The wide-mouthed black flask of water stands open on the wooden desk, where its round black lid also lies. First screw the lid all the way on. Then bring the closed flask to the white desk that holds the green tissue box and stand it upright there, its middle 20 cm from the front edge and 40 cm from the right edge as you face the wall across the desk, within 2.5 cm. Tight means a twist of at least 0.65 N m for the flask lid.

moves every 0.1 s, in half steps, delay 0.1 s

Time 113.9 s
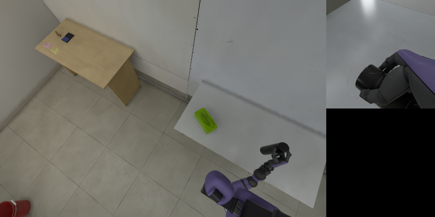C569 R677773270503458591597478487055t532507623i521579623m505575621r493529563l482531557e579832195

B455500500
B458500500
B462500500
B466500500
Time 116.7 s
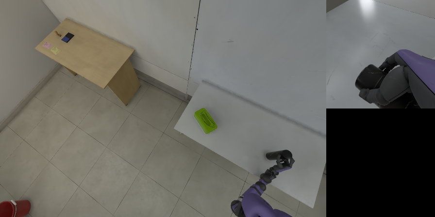C569 R701808262500458591595472487055t534507623i521578623m505575621r493529563l482531557e610832171

R501496502
hold
hold
hold
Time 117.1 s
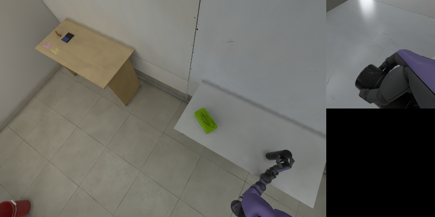C569 R701808262500458591595472487055t534507623i521578623m505575621r493529563l482531557e610832172

hold
hold
hold
R502498499
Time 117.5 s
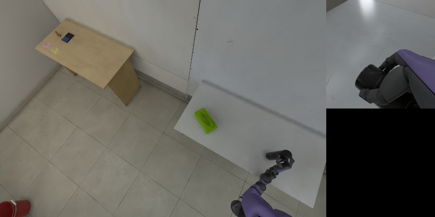C569 R701808262500458591595472487055t534507623i521578623m505575621r493529563l482531557e610832172

R502502499
R501506502
R501506502
R501506502
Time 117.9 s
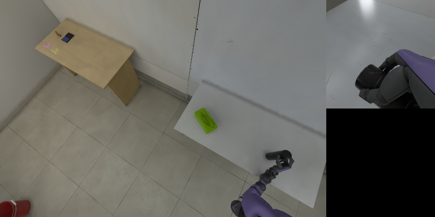C569 R701809262500458591595472487055t534507623i521578623m505575621r493529563l482531557e610832172

R501506502
R501506502
R501506502
R501508502
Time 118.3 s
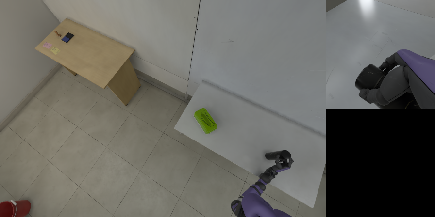C569 R701811262500458591595472487055t534507623i521578623m505575621r493529563l482531557e611832172

R501498502
R498496501
hold
hold
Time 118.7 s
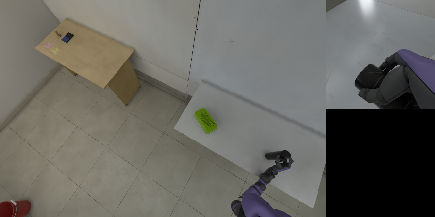C569 R701811262500458591595472487054t535507622i521578623m505575621r493529563l482531557e611832172

hold
hold
R499498496
R499498488
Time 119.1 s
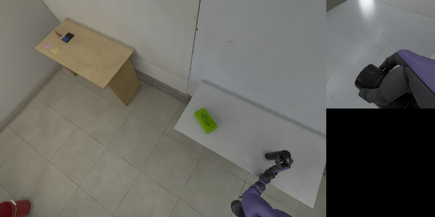C569 R701811262500458591595472487054t535507622i521578623m505575621r493529563l482531557e611832172

R498500484
R497500487
R498500491
Rt493539491i499474495
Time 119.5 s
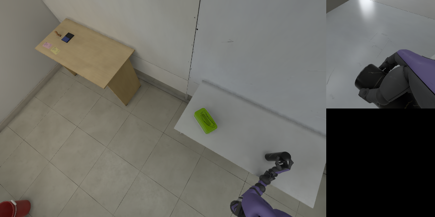C569 R700811259500458591595472487054t535507622i521578623m505575621r493529563l482531557e609832171

hold
hold
R500504500t497520498i501487498m500491497
Rt501500500i501500500m501500500l500500499
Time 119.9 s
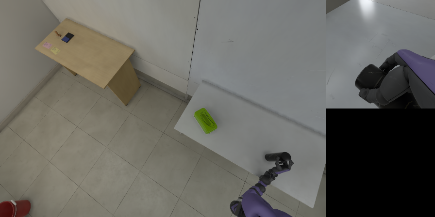C569 R700811259500458591595472487055t534507622i520578623m505575621r493529563l482531557e609832171

Rt500498500i501502500m500501500l499500500
R497502500t500498499i500503500m500503500l501500500
Rt499497499i499503500m500503500l501500500
R496498498499500498500t494495500i500508500m500509501r500500503l501500502
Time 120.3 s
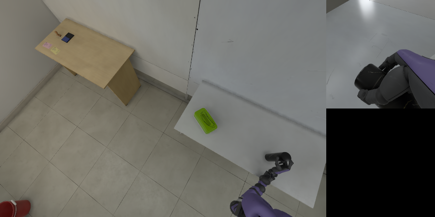C569 R700812259500458591595472487061t535504622i521582623m505578621r492529563l482531557e608832171

R496496488t488490500i502514498m500518501r500500507l500500508
R496494475t486486500i503519496m500522501r499500505l500500506
R497488451t488490500m501519501r499502510l500501508
R497480428t492495500
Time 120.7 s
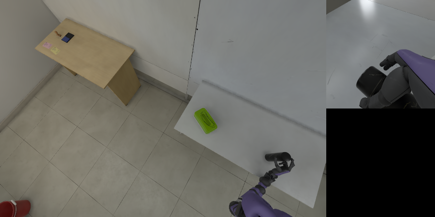C569 R699811255500458591595472487091t523492622i522599620m506598622r492529569l482531563e607832170

R497472416t495500500r500502507l500502504
R496464414t497501500i501501500r500501503l500501502
R498460426t498501500r500500502l500501504
R497464441
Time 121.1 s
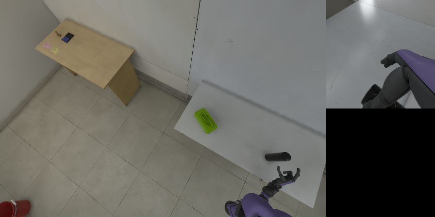C569 R698804238500458591595472487093t516490622i524604619m506605623r492531577l482532568e598831170

R499474460
R500484477
R500492490
R500496497
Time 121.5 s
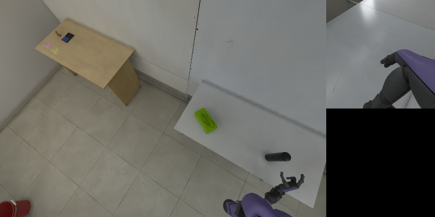C569 R698799230500458591595472487093t516490622i524604619m506605623r492531578l482532570e596831173

hold
hold
hold
hold
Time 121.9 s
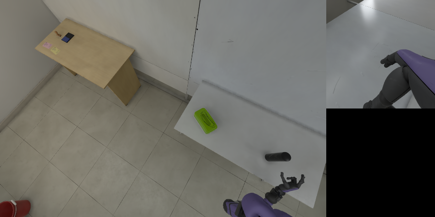C569 R698799230500458591595472487093t515490622i524604619m506605623r492531578l482532570e596831173

hold
hold
hold
hold
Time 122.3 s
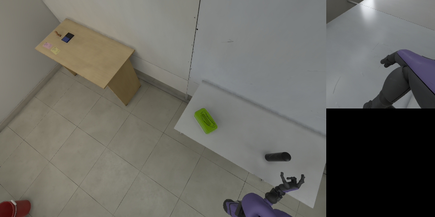C569 R698799230500458591595472487093t515490622i524604619m506605623r492531578l482532570e596831173

done
